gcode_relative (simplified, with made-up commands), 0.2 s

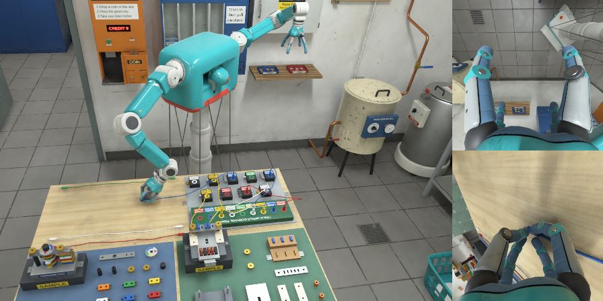R 122 -588 24, -41 -50 -76, 89 -4 -45, 10, tips 0 -6 122, 16 0 121, 0 18 122, -11 0 123. L 327 425 533, 0 0 -100, 0 -100 0, 126, tips 0 73 123, 73 0 123, 0 -73 123, -73 0 123. Base. Camera 1132 -1393 1267, -45 66 -60, 81 59 4

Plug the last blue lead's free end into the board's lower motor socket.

T1 G91 G1 X-1.5 Y0.0 Z1.9 A0.0 B0.0 C0.0 S36.2
T1 M100 (thumb) 0.0 -10.8 0.7
T1 M100 (index) 8.7 0.0 0.7
T1 M100 (middle) 0.0 7.7 0.4
T1 M100 (ring) -6.6 0.0 0.8
